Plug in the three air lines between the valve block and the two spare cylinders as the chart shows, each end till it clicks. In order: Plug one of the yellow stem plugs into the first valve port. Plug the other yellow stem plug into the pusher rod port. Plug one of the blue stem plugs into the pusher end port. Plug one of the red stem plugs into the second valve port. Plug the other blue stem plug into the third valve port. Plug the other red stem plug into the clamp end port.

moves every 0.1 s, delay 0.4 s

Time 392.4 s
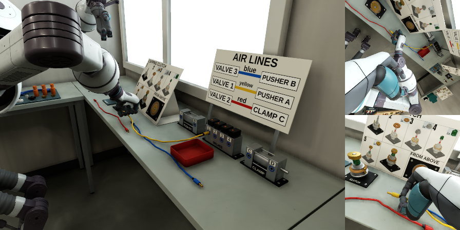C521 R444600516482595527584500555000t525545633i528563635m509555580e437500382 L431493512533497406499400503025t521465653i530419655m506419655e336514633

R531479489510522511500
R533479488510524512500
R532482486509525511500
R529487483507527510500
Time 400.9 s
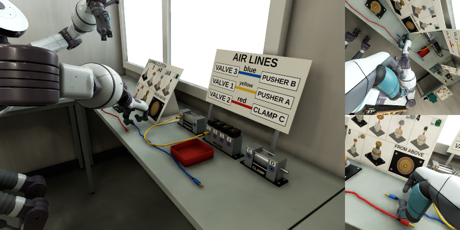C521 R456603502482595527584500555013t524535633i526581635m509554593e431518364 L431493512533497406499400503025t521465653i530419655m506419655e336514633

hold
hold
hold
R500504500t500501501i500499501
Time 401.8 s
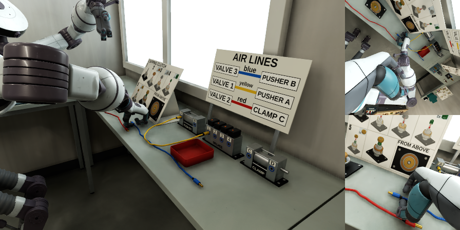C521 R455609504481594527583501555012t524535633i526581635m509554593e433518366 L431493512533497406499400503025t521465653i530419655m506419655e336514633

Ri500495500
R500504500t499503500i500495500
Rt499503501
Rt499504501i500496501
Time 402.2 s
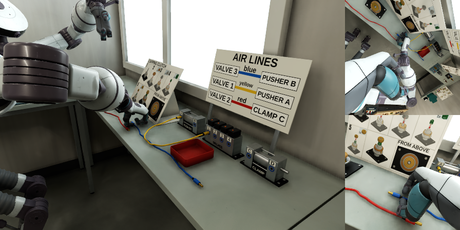C521 R455609505481594527583501555006t525538633i527575635m509554593e433518367 L430493512533497406499400503025t521465653i530419655m506419655e336514633

R501500500i500496501
R501496500t500504501i501495500
R501491500t500504500i501495499
R500486500t500505500i501495498e496499494
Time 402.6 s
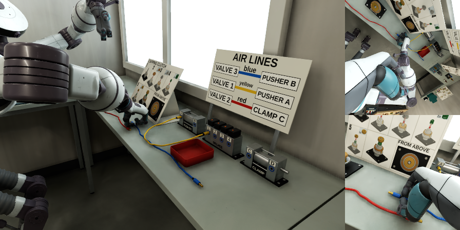C521 R455609505481594527583501555001t525541632i527569635m509554593e434518367 L431493512533497406499400503025t521465653i530419655m506419655e336514633

R500480500t500505499
R500479500t500504498m500500499
R500486500t501512494i502488492m500500497
Rt503519489i504482487m500499496
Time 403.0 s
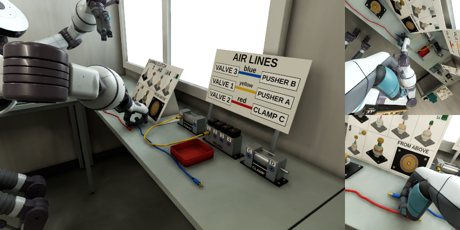C521 R455607505481594527583501555000t524544634i528565636m509554593e433517366 L431494512533497406499400503025t521465653i530419655m506419655e336514633

Rt502520489i503480486m500500496
Rt501517490i500484489m500500496
Rt502515492i502485491m500500496
Rt502516491i503485490m500500496
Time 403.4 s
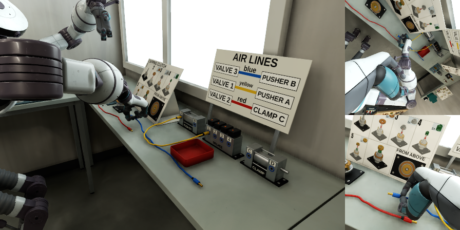C521 R455600505482594527584500555000t525546634i529565636m509554592e431516364 L431493512533497406499400503025t521465653i530419655m506419655e336514633

Rm500500496
R505498498501504501500i503484489m500500496
R512494494504509503500t503517491m500500496
R522488490508515506500t503517490m500500497
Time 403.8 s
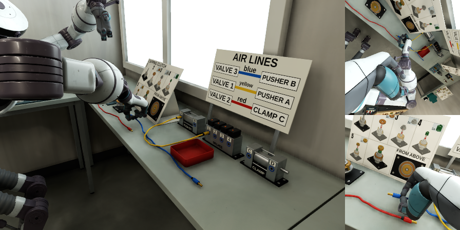C521 R455600505481594527583501555000t524546634i528564636m509554587e431516364 L431493512533497406499400503025t521465653i530419655m506419655e336514633

R530484486510521508500t502518490i503483488m500501497
R534483483511526509500
R533484481511528509500t503520488i504481486m500502499
R531487479509528509500t503521488i504480486
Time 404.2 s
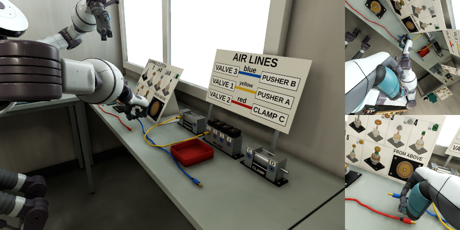C521 R458599504481593531587501550000t524546634i528565636m509554582e430517363 L431493512533497406499400503025t521465653i530419655m506419655e336514633

R528491477507529508500
R524494474505530507500
R521497472503530507500
R521500472502530507500e500504499
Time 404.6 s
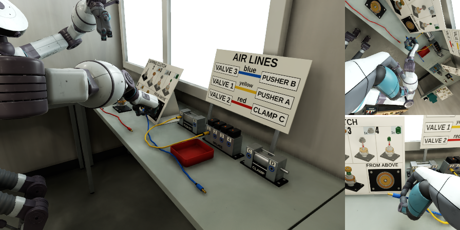C521 R471591498484585551598508518000t524546634i528564636m509555579e425522356 L431493512533497406499400503025t521465653i530419655m506419655e336514633

R522501473502531506500e503500502
R524503475502531506500
R526503477503530505500
R528504479504530505500
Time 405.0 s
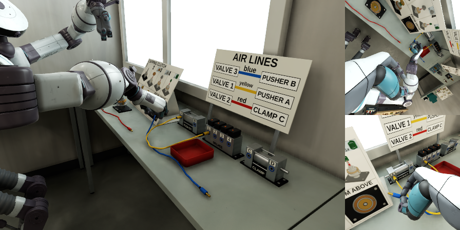C521 R483588488498578562595521477000t524546634i528564636m509556579e422525352 L431493512533497406499400503025t521465653i530419655m506419655e336514633

R529505481504529505500
R526507486502524507500
R520510492499516510500
R514512498497509513500
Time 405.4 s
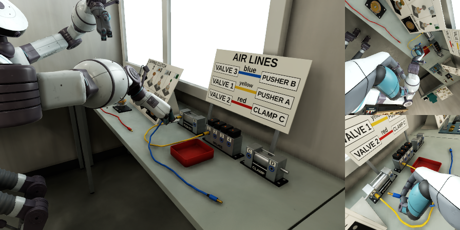C521 R494589477519576563574531440000t524546634i528564636m509556579e424524354 L431493512533497406499400503025t521465653i530419655m506419655e336514633

R510513502496503515500e516491522
R507513503497500514500e514492521
R506512503497500513500e513493520
R504507502498500509500
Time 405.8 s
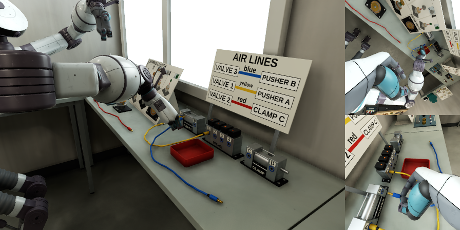C521 R506592471531576557546541421000t524546634i528564636m509556579e429519361 L431493512533497406499400503025t521465653i530419655m506419655e336514633

hold
R500500500
hold
hold
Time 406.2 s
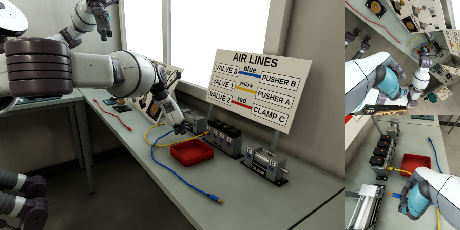C521 R508597472518583553536544418000t524546634i528564636m509556579e435515370 L431494512533497406499400503025t521465653i530419655m506419655e336514633

hold
R503501501499498502500
R505500501498496504500
R506500502497496504500
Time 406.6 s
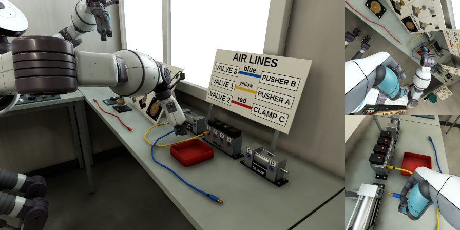C521 R509598472513585552533545417000t524546634i528564636m509556579e436515371 L431493512533497406499400503025t521465653i530419655m506419655e336514633

R507500502497496504500
R507501502497496504500
R506500502498496504500
R503500501
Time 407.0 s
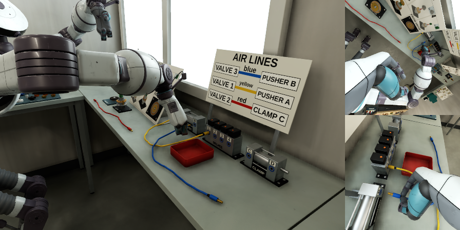C521 R509598472511585551534545417000t524546634i528564636m509556579e437514373 L431493512533497406499400503025t521465653i530419655m506419655e336514633

hold
hold
hold
hold
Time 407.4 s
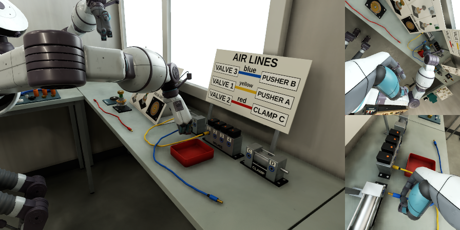C521 R512599473502588547536544418000t524546634i528564636m509556579e439513377 L431493512533497406499400503025t521465653i530419655m506419655e336514633

R504500503
R508500505
R508500504
R505500503
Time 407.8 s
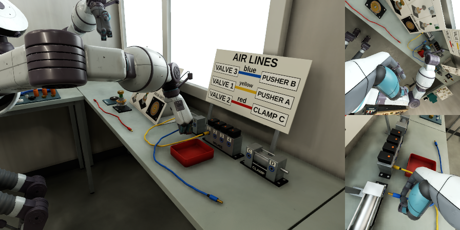C521 R512599473501588547537544418000t524546634i528564636m509556579e439513377 L431493512533497406499400503025t521465653i530419655m506419655e336514633

R503500502
R503500502
R503500501
hold
